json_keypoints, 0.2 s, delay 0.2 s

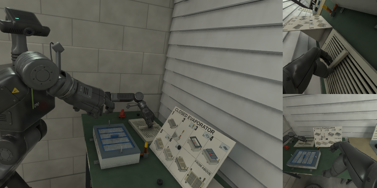R 371 -244 395, -11 63 -76, 98 18 0, 78, tips 15 0 124, 24 93 126, 7 94 125, -10 41 66, -21 39 60. L 620 402 39, 34 15 -93, -40 92 0, 9, tips 15 -34 124, 23 -58 125, 6 -58 125, -10 -41 57, -21 -40 52. Base. Camera 506 -767 609, 3 96 -27, 99 0 10
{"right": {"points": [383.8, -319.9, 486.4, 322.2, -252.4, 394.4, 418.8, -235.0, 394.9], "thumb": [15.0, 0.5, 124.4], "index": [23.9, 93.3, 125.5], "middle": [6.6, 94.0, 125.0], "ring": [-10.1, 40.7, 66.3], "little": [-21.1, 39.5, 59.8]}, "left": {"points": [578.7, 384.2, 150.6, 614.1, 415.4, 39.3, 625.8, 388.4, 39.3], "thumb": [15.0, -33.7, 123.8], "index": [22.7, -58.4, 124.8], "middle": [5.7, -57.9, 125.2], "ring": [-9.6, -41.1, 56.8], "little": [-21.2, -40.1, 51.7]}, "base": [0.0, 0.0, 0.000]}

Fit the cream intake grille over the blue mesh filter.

{"right": {"points": [383.6, -320.1, 486.3, 322.2, -252.5, 394.4, 418.7, -235.1, 394.9], "thumb": [15.0, 0.1, 123.9], "index": [23.9, 93.7, 125.6], "middle": [6.7, 93.8, 125.0], "ring": [-10.1, 40.8, 66.0], "little": [-21.7, 39.5, 59.3]}, "left": {"points": [578.3, 384.4, 157.3, 615.5, 411.4, 46.0, 623.5, 393.0, 46.1], "thumb": [16.1, -46.9, 119.4], "index": [22.1, -53.8, 123.3], "middle": [5.4, -50.3, 121.9], "ring": [-10.1, -43.4, 55.5], "little": [-21.1, -40.9, 51.1]}, "base": [0.1, 0.1, 0.000]}
